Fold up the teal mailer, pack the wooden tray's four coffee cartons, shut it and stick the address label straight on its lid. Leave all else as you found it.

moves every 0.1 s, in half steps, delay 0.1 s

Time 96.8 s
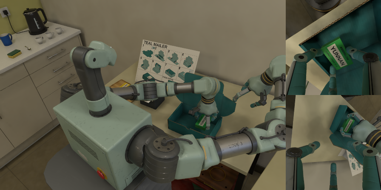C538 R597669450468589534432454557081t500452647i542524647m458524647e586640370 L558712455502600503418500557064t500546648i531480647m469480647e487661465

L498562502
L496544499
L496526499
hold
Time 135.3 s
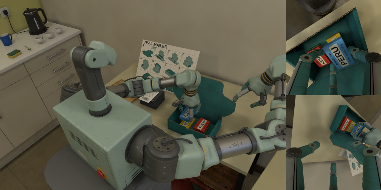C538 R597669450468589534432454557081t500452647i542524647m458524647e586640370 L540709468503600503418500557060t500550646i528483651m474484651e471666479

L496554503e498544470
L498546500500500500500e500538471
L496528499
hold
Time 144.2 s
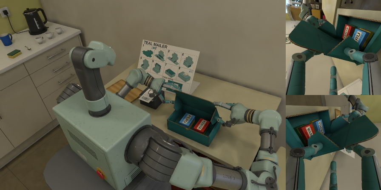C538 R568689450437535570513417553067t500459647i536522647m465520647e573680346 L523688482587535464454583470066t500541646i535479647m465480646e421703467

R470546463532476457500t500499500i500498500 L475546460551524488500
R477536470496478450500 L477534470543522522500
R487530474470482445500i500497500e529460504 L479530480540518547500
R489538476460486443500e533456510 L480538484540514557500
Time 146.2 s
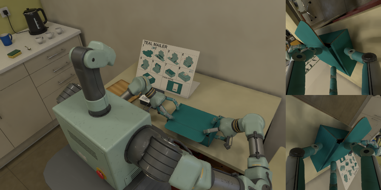C538 R562710440448569551448428545066t500459647i535519647m465520647e572681344 L516709473565570470439572534066t500541647i536479647m465480646e419701470

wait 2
R507468507t500492500i509504500m493504500
R518440517498504502500t500488500i514507499m489506500
R525412540484522524500i513507499
R524408558467542548500i505504500
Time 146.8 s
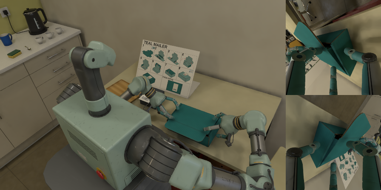C538 R564703443448569551451427548087t500449647i546525646m456525647e575677346 L516709473565570470439572534066t500541647i536479647m465480646e419701470

R517424564457552560500i500502500
R510444559455552560500
R502462551458550556500
R498470549458548554500
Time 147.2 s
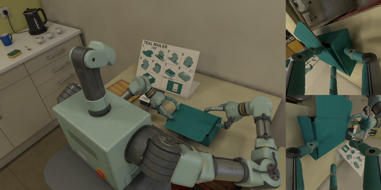C538 R567693452441563551488431571091t500447647i547527646m454526647e579670355 L516709473565570470439572534066t500541647i536479647m465480646e419701470

R487482556454550552500
R477498568450552553500
R465514577445552552500 Li500501500
R454526585445550550500
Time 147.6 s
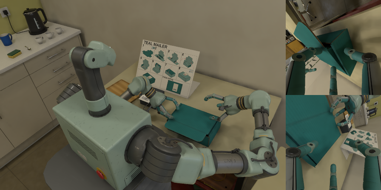C538 R565691462437558552529455584091t500447647i547527646m454526647e579666363 L516709473565570470439572534066t500541647i536479647m465480646e419701470

R446534585448546545500
R439540582453540540500
R435544573465532530500
R433546563476522521500 Li499501500
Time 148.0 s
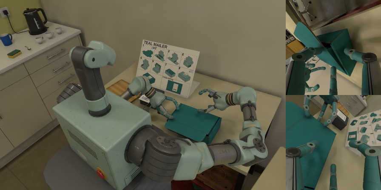C538 R557697476435556552558491581091t500447647i547527646m454526647e575665376 L516709473565570470439572534066t500541647i536479647m465480646e419701470

R432552547486512511500
R433556532
R448548513 Li499502500
R465536501 L498494498
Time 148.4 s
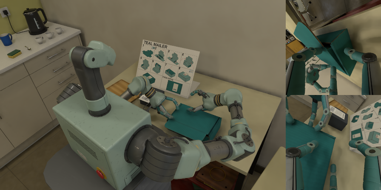C538 R546705484435556552564503577091t500447647i547527646m454526647e569669384 L516709473565570470439572534066t500541647i535479647m465480646e419701470

R485518495 L495474495
L491454488502502502500
R495504495 L495448464514506507500i500499500
L499456435528510515500e537468539
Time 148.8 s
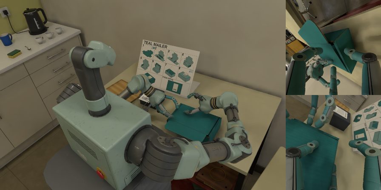C538 R543709484435556552564503577090t500448646i547527646m454526647e567672384 L515705472565570470439571534065t500541647i535481647m465480646e419699472

Rt500498500 L508470400546518527500e576456543
L516478378559524537500e622440548
R499500496 L524484370567528545500e668410551
L531488373565530550500e701376544
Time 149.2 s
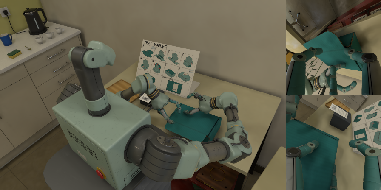C538 R543709484435556552564503577090t500448646i547527646m454526647e567672384 L516701456550585484434550557065t500541647i535480647m465480646e428693479

Rt500497500 L533496383562538553500e714348527
L536516399555554558500e706344496
L532536420547560558500e669380467
Rt500498501 L520550449535544540500
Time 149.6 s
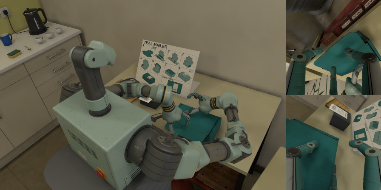C538 R543709484435556552564503577091t500447646i547527646m454526647e567672384 L521702438522597508443506582065t500541647i535479647m465480646e462671484

L507558474526524515500
Rt500498501 L498566490522508496500
L496572499521502485500e487552478
Rt500501500i497498500m502498500 L496578501527500480500
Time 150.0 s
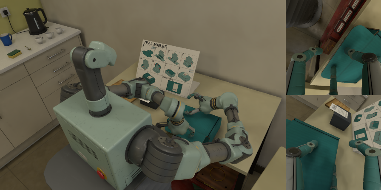C538 R543709484435556552564503577092t500446647i547527646m454527647e567673384 L523712434514597521456487589065t500541647i535479647m464480646e475665477

Rt500507499i491495500m509495499 L498580502529500480500m501499501
Rt500513498i484491498m516491498 L501578506529500480500
R498498502496504503500t500514498i485491498m515491498 L502558510525500483500m501498501
R502496508486514511500t500507500i495497500m506495500 L502518510516500489500t500501500
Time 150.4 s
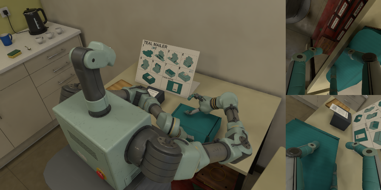C538 R543709484435556552564503577073t500453646i535521646m463524646e567673384 L524724435525590536455478586064t500540646i535479647m465480646e473674473

R503494516473524520500t500499500i504502501m499497500 L502482512m499499501e508480509
R506494521465530528500t500494501i510506502m493500501 L507452515t500504501e523442524
R509492523463532530500t500492501i511507501m489502501 L507434515497502496500m497501501
R508492517466530525500t500493500i510506500m487503500 L503430514495510495500t500504501
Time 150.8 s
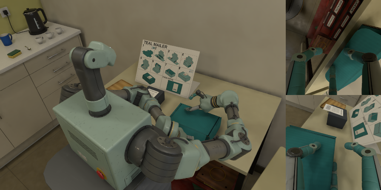C538 R544709486435556551571520568075t500453646i538522647m462524646e567671387 L525722436528587541454474585064t500540646i535479647m467478647e474673472

R505492513474526522500t500495500m489503500 L501432514493518493500t500503501
R504494509479522517500m492501500 L499438516485524489500m497501500
R504494507482516514500m495500500 L504444522478522484500m499501500
R503496505486512509500m498499500 L510454527470510474500t500499500m500500499e406548540
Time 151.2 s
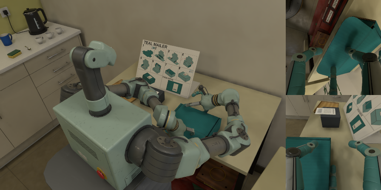C538 R546708489435555552575538553093t500447647i546527646m450528647e566668390 L526711438535587534461481590067t500543647i535479647m464479647e474665478

R501496504491508506500m500499499 L517460531463496467500e400556531
R498496502m502499500 L519468531458484466500
Rm502499500 L520474527461474471500
Rm503499500 L518480519468468484500
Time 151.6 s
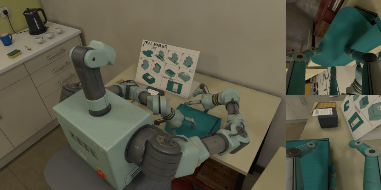C538 R546708490435556552576544548093t500447647i546527646m450527646e566667391 L529705443549586516459507591066t500541647i535479647m464479646e459673484

Rm503499500 L514488509477462497500t500500499
R497496496502498498500m503499500 L510494498488462509500
R497496495505496497500m503499500 L504500491497466515500
R494496491511492492500 L500506490510482520500
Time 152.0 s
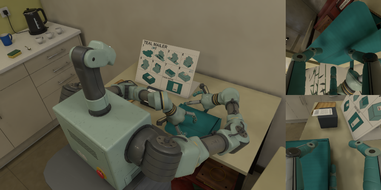C538 R546708490435556552576543548091t500447647i546527646m453526646e566667391 L532704445548587515441518579066t500541646i535479647m464479646e457674485

R491498488516488489500m501500500 L496514493524500526500t500500501
R489498486521482483500 L495520495535516532500
R489500484523480481500 L493524497540524535500e561464477
R489500486521482483500 L493524497537526533500
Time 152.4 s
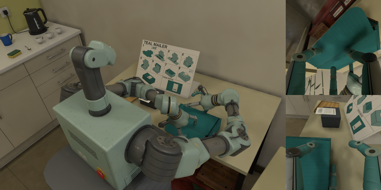C538 R545708488435556552575533557090t500447647i546527646m454526646e566668389 L531707444535590528439499579065t500539647i535479647m464479646e467667482

R491500488520484486500 L493520497532524526500t500502500
R491500494516486489500 L493514495525518513500
R491500496514488489500 L490508492519514502500i501501500
R489502498514488489500 L484500483513508495500i502501500e515484495
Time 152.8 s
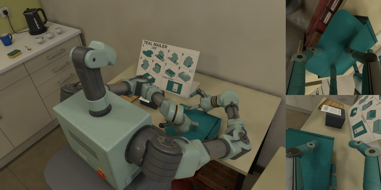C538 R544709487435556552571520567090t500447647i546527646m454526646e567670387 L530710444527588540451476584066t500541647i534479647m464479646e476662478

R490502500514488489500 L477492478507500494500e520466500
R492504500514488489500 L469482486496486493500e515452511
R492504502514488489500 L457474501486470491500e497452525
R494504499512490489500 L444468518475452487500i500499500e472456544
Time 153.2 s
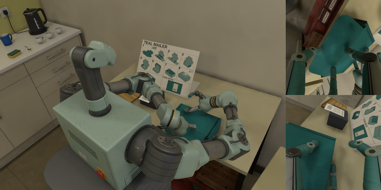C538 R543709487435555552567510573090t500447647i546527646m454526646e566672387 L527709441529585543449476583067t500541647i536480647m464479646e479657478

R492504502512490489500 L434464528468440484500
R492508500508492490500 L435464532466438485500
R494508499507494493500 L444470528470448486500
R495508497505496495500 L465480517482466491500
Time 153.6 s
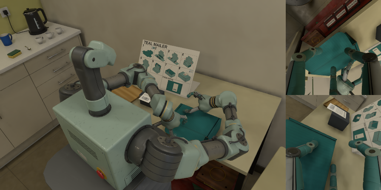C538 R543709487435555552564503577090t500447646i546527646m454526646e565672387 L517704446524590536424494565067t500541647i536479647m464479646e474649486

L483490508491484496500
hold
hold
hold
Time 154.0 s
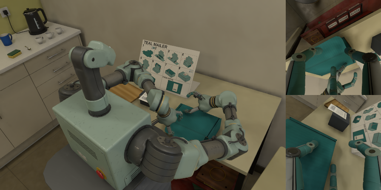C538 R542709487434555552563501578090t500447646i546527646m454526646e565672388 L514702447523591533418500557067t500541647i536479647m464479646e470647490

hold
R497510496496504499500 L517504474497534515500e507532484
R499510494492508502500 L537512450494564530500e520554467
R501510494487510507500 L549524433494586538500e529570453
R501508494488512509500 L546530435495582536500e532566448
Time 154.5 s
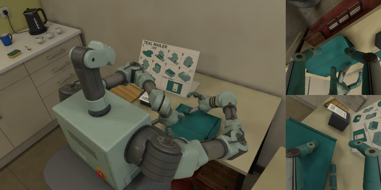C538 R543710487435555552564504577090t500447646i546527646m454526646e565672388 L516703444521593529427496568067t500541647i536479647m464479646e471650488

R501506494488512509500 L527540452501556522500e519564455
R501502494489512506500 L510548471507530507500e505558466
L497556486515510493500e494558473
L494562493521502485500e488560474
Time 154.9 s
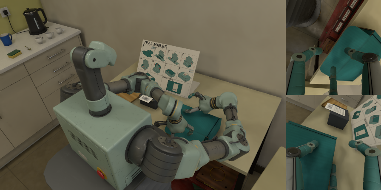C538 R543711486435555552568513572090t500447647i546527646m454526646e565672387 L522710435515596522457487589067t500541647i536479647m464479646e475660480

R496498499 L495564497525500481500
L498562498529500480500m501500500
L501560504529500480500
L501556506527500482500
